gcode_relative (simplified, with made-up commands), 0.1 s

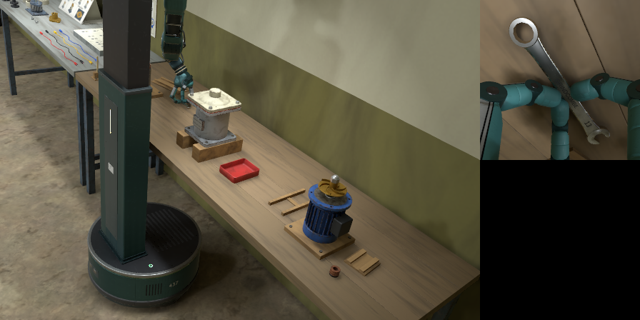R 325 265 5, 5 0 -100, -51 86 -3, 8, tips 0 -8 136, 18 10 137, -7 4 136. Base. Camera -877 -1528 986, 58 64 -51, 78 -61 13

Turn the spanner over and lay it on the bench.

G91 G1 X-0.1 Y0.3 Z9.0 A0.2 B1.1 C0.0 S0.0
